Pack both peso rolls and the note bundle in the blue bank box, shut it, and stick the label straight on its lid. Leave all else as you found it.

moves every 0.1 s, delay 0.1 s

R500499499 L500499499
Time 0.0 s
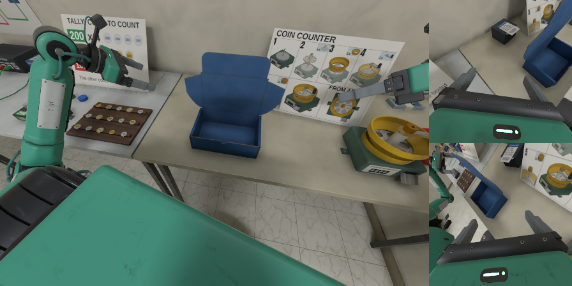C552 R579565335431564535568539562110e641591249 L440573374562561549552514416110e367610300 E525552

E490499
E465495
E433491
E407488
E401487
E417489
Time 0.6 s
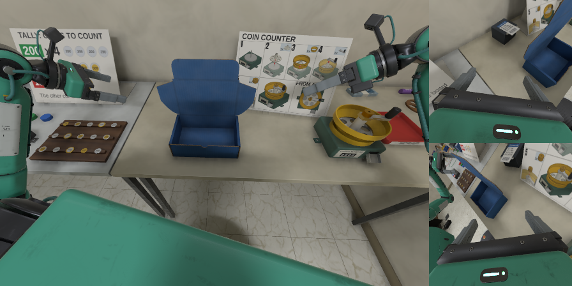C550 R555566350426564520553539575110e633591279 L410573359550561561569514429110e355610271 E513550

E448493
hold
hold
hold
hold
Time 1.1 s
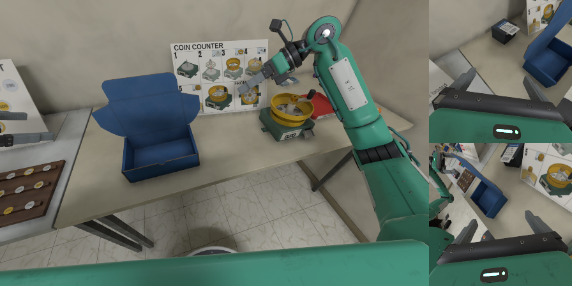C548 R518567361423564497530539587110e613592315 L377574328531561573586514452110e349611228 E496548

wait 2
R501499499 L501498499
R501495499e500496500 L501495499e500495500
R501489499e500490500 L501489499e500490500
R501483499e500484500 L501483498e500483500
R501478498e499480501 L501477498e499478501
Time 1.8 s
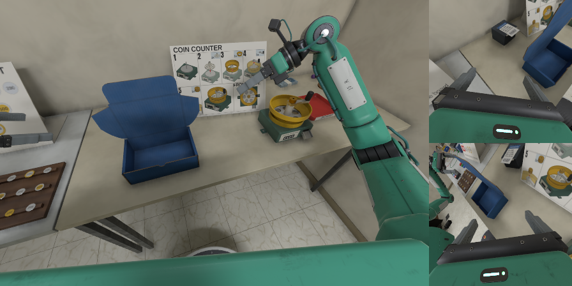C548 R517566361423564497530540587110e613593316 L377574328531561573587514452110e349612228 E496548

R501473499e498476502 L501472499e497474502
R501473499e498476502 L501473499e497474502
R501476499e499478501 L501476499e498476501
R501478499e499479500 L501478499e499478501
R501478499e499479500 L501477499e500478501
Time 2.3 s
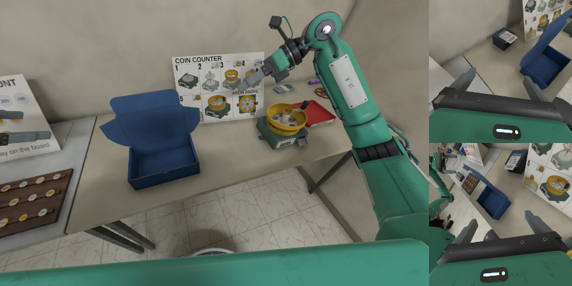C548 R517565361423564497530540587110e613592316 L377572328530561573587514452110e348611228 E496548

R501478499e499479500 L500477499e500478500
R501478499e499479500 L500477499e500477500
R501478499e500478500 L501478499e500478500
R501478499e500478500 L501478499e500478500
R501477499e499478501 L501477499e499477500
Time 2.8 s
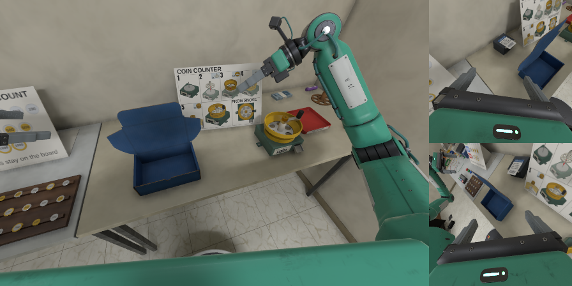C548 R517565361423564497530540587110e613592316 L377572328531561573586514452110e348611228 E496548

R501477499e499479501 L501477499e499477501
R501478499e499480501 L501478499e500478501
R501478499e499479500 L501478499e500478500
R501479498e500479500 L501478499e501479500
R501482498e501481498 L501481498e502481499
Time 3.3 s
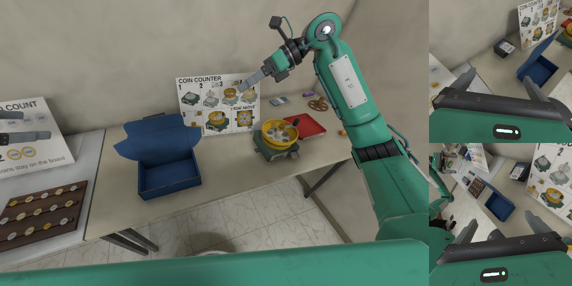C548 R517565361423564497530540587110e613593316 L377572328531561573587514452110e348611228 E496548

R501488499e500487498 L501488498e502487498
hold
hold
hold
hold
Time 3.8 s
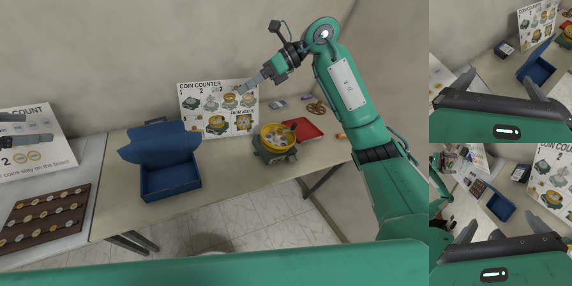C548 R517567361423564497530539587110e613592315 L377574328531561573587514452110e349611227 E496548

hold
L501498499 B500500501
L501498499 B500496508
B501489522
B502481538
B502474551
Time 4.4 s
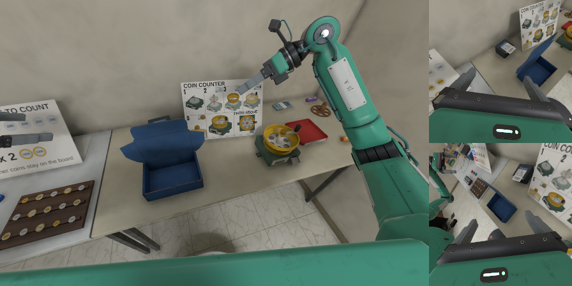C548 R518567361423564497530539587110e615592314 L377574328531561573587514452110e349611230 E496548

B503469562
B504466569
B504464573
B504465573
B504467568
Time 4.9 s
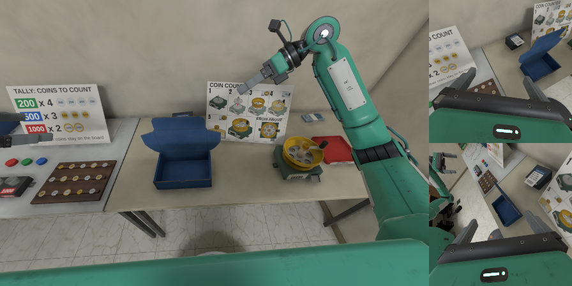C548 R517567361423564497530540587110e614592312 L377574328531561573586514452110e348611231 E496548

B503471560
B502477548
B501484533
B500491517
B499495510
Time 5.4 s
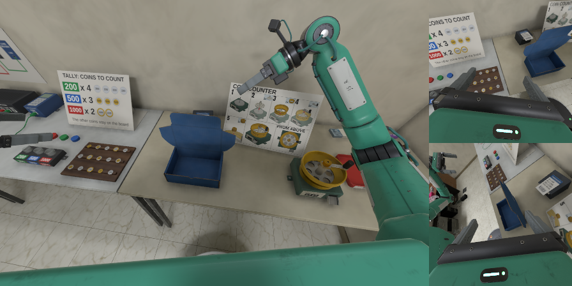C548 R517567361423564497530540587110e613592315 L377574328530561573587514452110e348611228 E496548

B497492518
B494485533
B491478547
B489472559
B488468567
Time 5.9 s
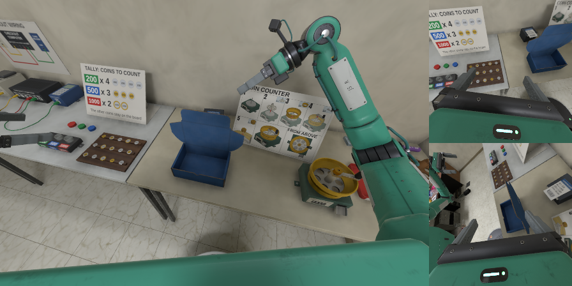C548 R518567360423564497530540587110e615592313 L377574327531561573587514452110e348611231 E496548

B487466572
B487465574
B488467570
B489470564
B491475553
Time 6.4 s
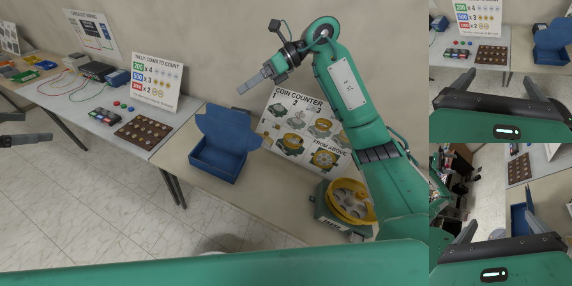C548 R517567361423564497530539587110e614592314 L377574328531561573586514452110e348611232 E496548

B493482539
B495489524
hold
hold
hold
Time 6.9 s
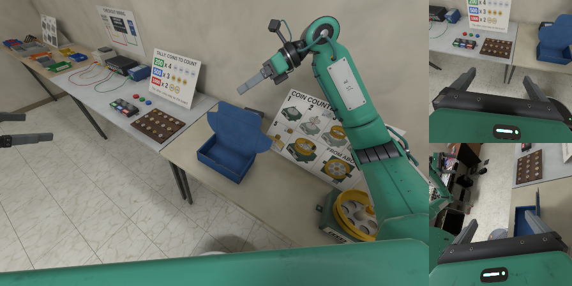C548 R517567361423564497530539587110e613592316 L377574328530561573587514452110e349611228 E496548

hold
hold
R513494495500504499500
R526488492499509497500
R540482488499513496500
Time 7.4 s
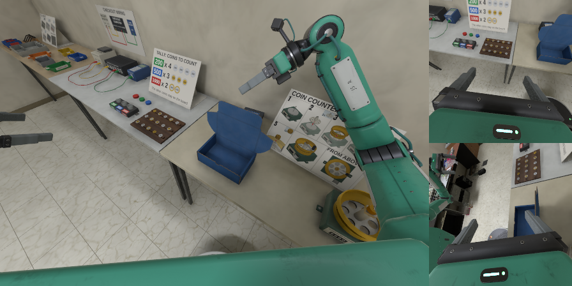C548 R521565360424565500534539586110e615592315 L377574327531561573587514452110e349611227 E496548

R549479486499515495500
R554479486499517494500
R555480487499518494496
R555481487499519494500
R555483488499519493500
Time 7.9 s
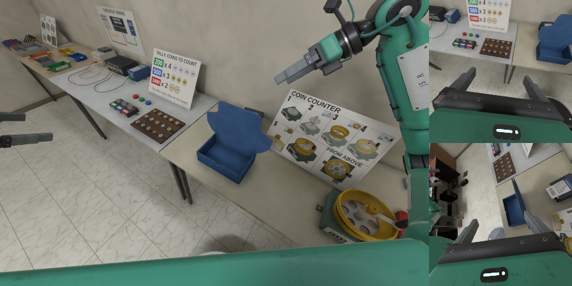C548 R546555354433572520561536571106e633582302 L377574328531561573586514452110e349611228 E496548

R555484488499519493500
R554486489499518494496
R554487490499519494500
R553489490500519494500
R552491490500519494500
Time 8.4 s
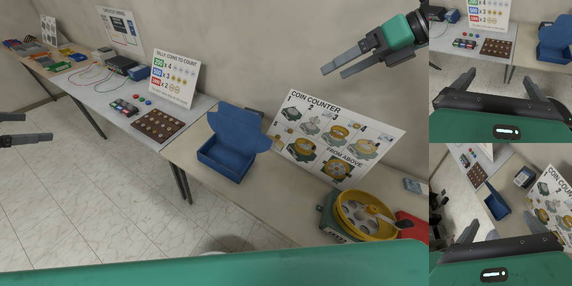C548 R575548349452579539585529545102e647572284 L377574328531561573586514452110e349611228 E496548

R552493490500519494497
R552495491500520495500
R551496491501519495500
R552497491501520495500
R551499491501520495496
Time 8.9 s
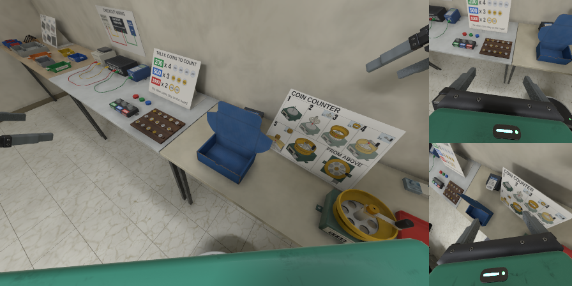C548 R602545345476582552597520513099e656563263 L377574328531561573586514452110e349611228 E496548

R551501492501520495500
R550503492501519495500
R549505492501519495500
R549507492501520496497
R548509492501520496500
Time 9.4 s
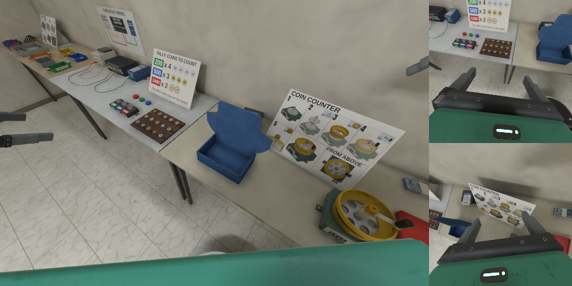C548 R628547342503582557597512478092e659551239 L377574328530561573586514452110e349611228 E496548

R548511492501520496500
R546513492501520496500
R545515492501520497497
R544517493501520497500
R544519493501520497500e497493491
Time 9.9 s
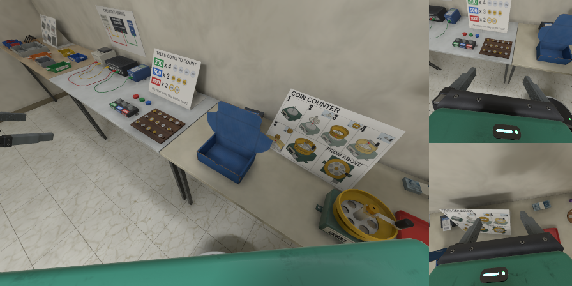C548 R653555338528580553583507445089e657541224 L377574328530561573586514452110e349611228 E496548

R543522493501520497500e498495495
R541523493501520497497e499497499
R539526493501520497500
R538528493500520498500
R537530494500520498500
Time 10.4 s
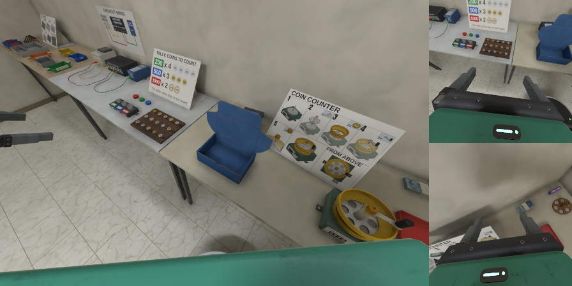C548 R675567336549578540558505419086e656538221 L377574328530561573586514452110e348611228 E496548

R536531494500520498500
R534533494500520498500
R533535493500520498500
R531538494500520498500
R529539494500520498500
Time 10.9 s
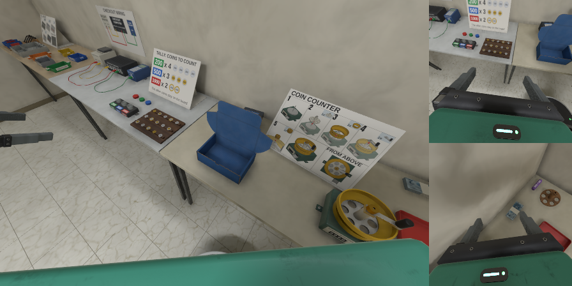C548 R693585333562576519526503403086e657540228 L377574328530561573586514452110e348611228 E496548

R528541493500520499500
R527542493500520499500
R525546493499520499500
R524547493499520499500
R523549493499520499500
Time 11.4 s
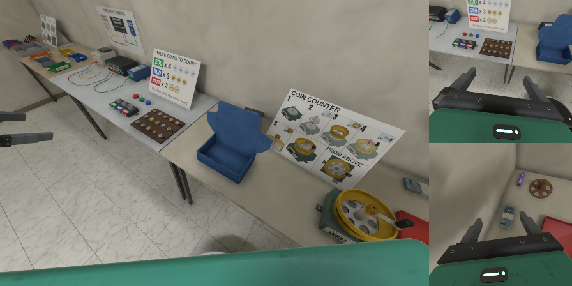C548 R708608330566575495490502401086e659550240 L377574328530561573586514452110e348611228 E496548

R521551492499519499500
R519552492498519499500
R518551491498518499500
R514543492499514499500
R509531493500510499500
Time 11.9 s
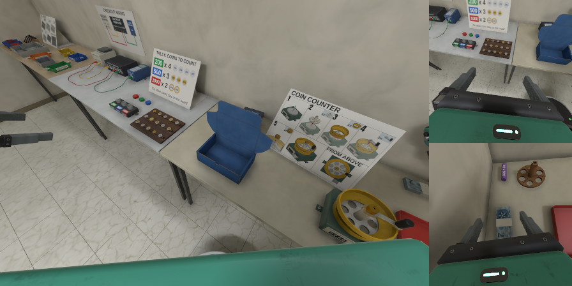C548 R719636326561574470457500410086e658567255 L377574328530561573586514452110e348611228 E496548

R504515496500505499500
R500505498500502500500
hold
hold
hold
hold
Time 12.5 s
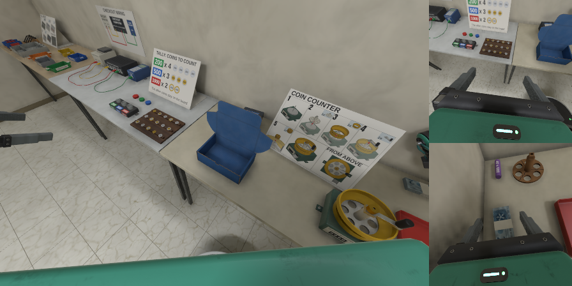C548 R720642324559573466450500413086e656574259 L377574328530561573586514452110e348611228 E496548

R499498500
R499497500
hold
R499498499
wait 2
R502510497
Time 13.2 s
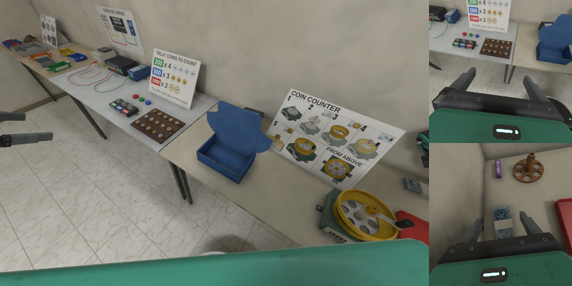C548 R720641325559573466451500413086e656574259 L377574328530561573586514452110e348611228 E496548

R505521495e497506505
R507529495500499500500e496510507
R508530495e496513509
R507528495
R506522495
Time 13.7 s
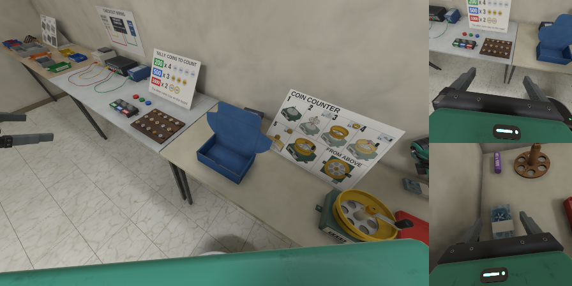C548 R723653323559573467451500413086e655578262 L377574328530561573586514452110e349611228 E496548

R505519495
R504516496
R503509498
hold
hold
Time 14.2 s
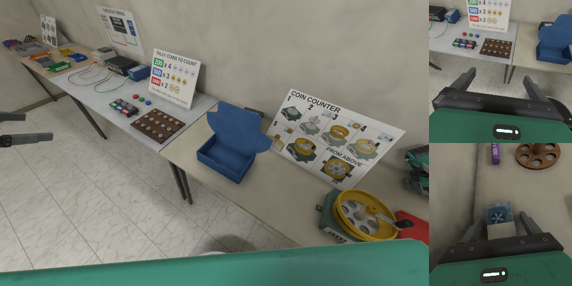C548 R726663321559573467451500413086e653583265 L377574328530561573586514452110e348611228 E496548

R499498499500500500460
R499499499500500500460
R499499499500500500460
R500499499500500500460
R500499499500500500490
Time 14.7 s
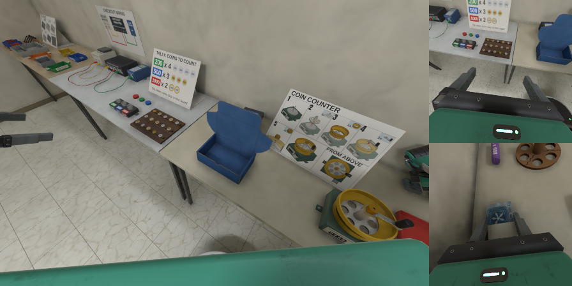C548 R726663321559573467451500413058e653583265 L377574328530561573586514452110e348611228 E496548

R500499499500500500490
R499499499500500500490
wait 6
R500499498
hold
hold
R499487499
R498473499500498501500
R496458499500493503500
R493451499499489506500
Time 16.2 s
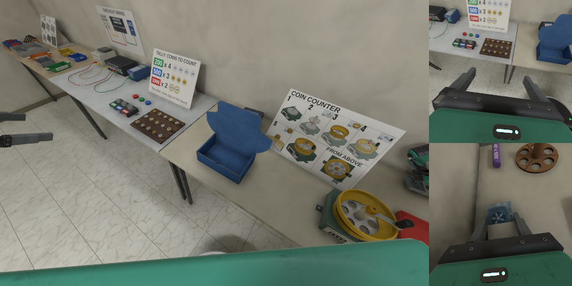C548 R725658321559573467452499412058e654580262 L377574328530561573586514452110e348611228 E496548

R489450498499485509500
R484453498499483510500
R478456497500483510500
R474460497500483510500
R471464497501482510500
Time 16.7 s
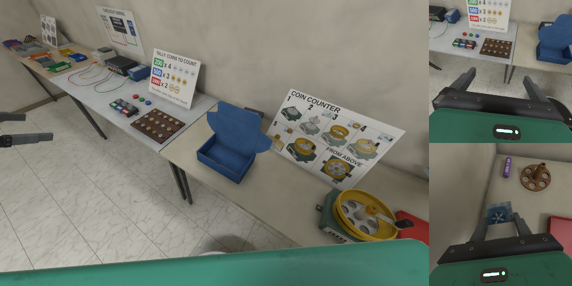C548 R719635321555581481477493403058e659559248 L377574328530561573586514452110e348611228 E496548

R468468497502482511500
R466471496502483511500
R464473497503483511500
R462475498504483510500e494477472
R461478497504483510500e494482473
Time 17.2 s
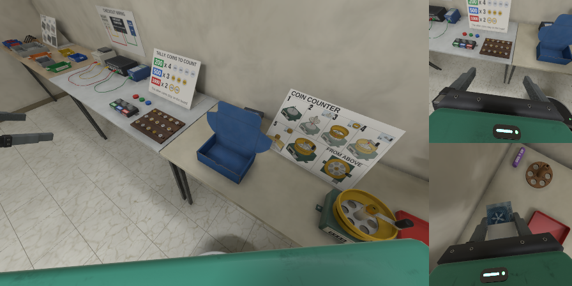C548 R703619320543590499510495401058e657541233 L377574328530561573586514452110e348611228 E496548

R461480497504482510500
R460482498505482510500
R459483499506483509500
R457484499507483509500
R457485499507483509500
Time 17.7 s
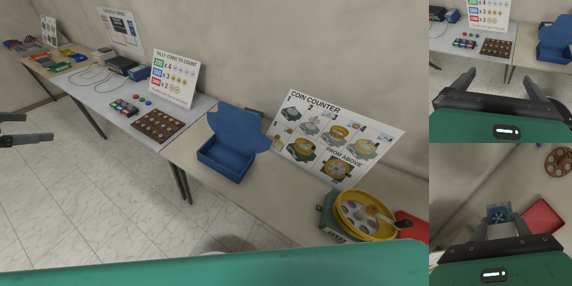C548 R683609319525595518540507408058e654532220 L377574328530561573586514452110e349611228 E496548

R456486500508483509500
R456487501508483508500e495504479
R456489501509483507500e496507480
R455490502510482506500e496508482
R455490502510482505500e496506482
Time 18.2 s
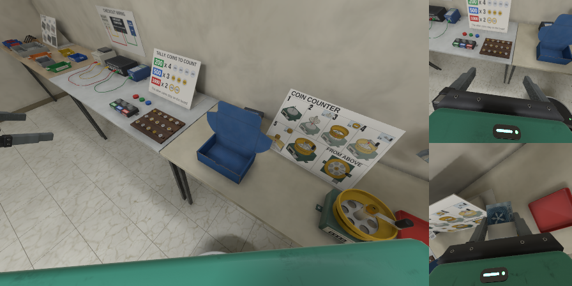C548 R661602319504594535563525426058e651532208 L377574328530561573586514452110e348611228 E496548

R454491502510483505500e497508486
R454491503510483504500e499511488
R454492503510483503500
R455493503511483502500
R454495504511483502500
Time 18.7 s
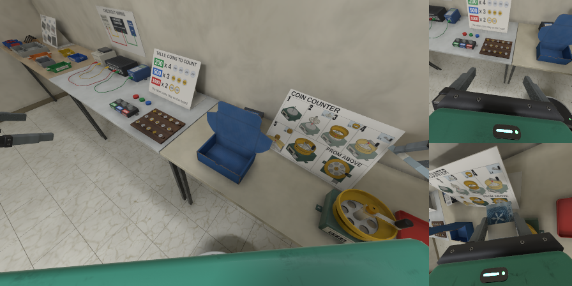C548 R637598321484586549580541455058e650536201 L377574328530561573586514452110e349611228 E496548

R454495505511483501500
R454496505511483500500e504514503
R456497505511483498500e505515505
R455498505511483498500
R455499506510483497500
